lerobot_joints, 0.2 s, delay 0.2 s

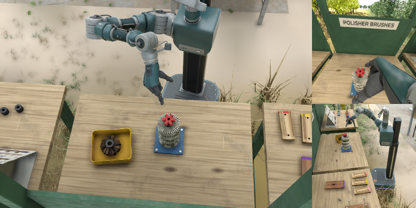R joints 120 44 -81 112 91 -72 89, 487 9 1116, 1 54 -84, 100 -4 -1, 70, tips 15 -13 123, 15 101 125, 6 44 74, -10 40 66, -21 39 60. Torso joints 534. Base. Camera 1176 263 2329, -45 -20 -87, -33 94 -5
{"j1.pos": 119.5, "j2.pos": 44.0, "j3.pos": -80.6, "j4.pos": 112.0, "j5.pos": 91.4, "j6.pos": -72.1, "j7.pos": 88.6, "grip.pos": 73, "thumb_x.pos": 15.2, "thumb_y.pos": -12.7, "thumb_z.pos": 122.9, "index_x.pos": 15.3, "index_y.pos": 101.5, "index_z.pos": 125.1, "middle_x.pos": 6.5, "middle_y.pos": 43.7, "middle_z.pos": 73.9, "ring_x.pos": -9.8, "ring_y.pos": 40.2, "ring_z.pos": 66.2, "little_x.pos": -21.4, "little_y.pos": 38.7, "little_z.pos": 59.7, "t1.pos": 534.1, "forward.pos": 0.0, "left.pos": 0.0, "turn_left.pos": 0.0}

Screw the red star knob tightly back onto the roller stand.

{"done": true}
